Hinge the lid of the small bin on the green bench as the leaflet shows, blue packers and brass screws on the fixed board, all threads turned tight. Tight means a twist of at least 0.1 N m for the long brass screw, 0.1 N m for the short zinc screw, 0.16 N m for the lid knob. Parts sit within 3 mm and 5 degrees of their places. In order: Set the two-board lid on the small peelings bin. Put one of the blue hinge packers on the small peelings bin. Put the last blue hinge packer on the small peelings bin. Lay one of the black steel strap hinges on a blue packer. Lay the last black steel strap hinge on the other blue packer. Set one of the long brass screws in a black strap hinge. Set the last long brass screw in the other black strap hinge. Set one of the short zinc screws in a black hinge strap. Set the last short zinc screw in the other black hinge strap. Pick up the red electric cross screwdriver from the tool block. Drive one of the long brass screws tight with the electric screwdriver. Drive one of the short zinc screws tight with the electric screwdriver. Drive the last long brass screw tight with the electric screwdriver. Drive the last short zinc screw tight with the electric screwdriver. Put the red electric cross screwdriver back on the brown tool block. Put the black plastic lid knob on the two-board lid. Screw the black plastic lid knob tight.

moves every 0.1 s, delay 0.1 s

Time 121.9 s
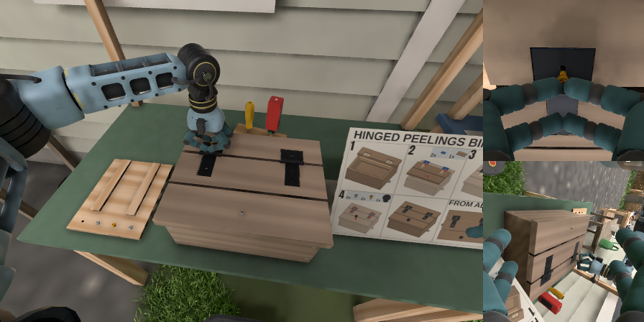C549 R579565276418556503444418488099t519442631i519558631m481558631r481442631e622560203 L479602351500600500599500486001t519508610i519491610m481493609r481507609e416545308 E508549

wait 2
L499504499e499498499
L499507499
L499507499
hold
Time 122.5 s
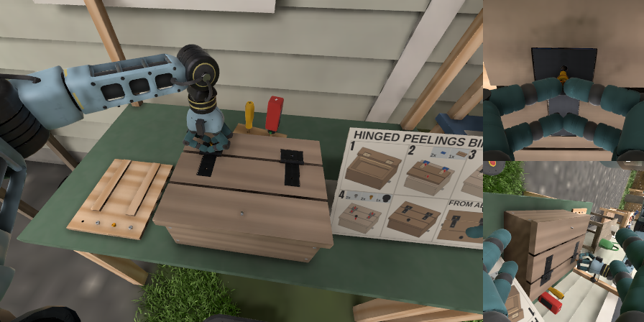C549 R579565276418556503444418488099t519442631i519558631m481558631r481442631e622560203 L479603351500600500599500486001t519508610i519491610m481493609r481507609e416544308 E508549

hold
hold
hold
L500500500
L500501500
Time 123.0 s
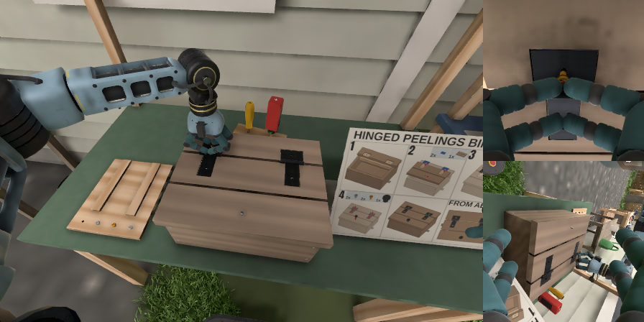C549 R579565276418556503444418488099t519442631i519558631m481558631r481442631e622560203 L479604351500600500599500486001t519508610i519491610m481493609r481507609e416545308 E508549

L500503500
L499505500
L499506499
L499507499
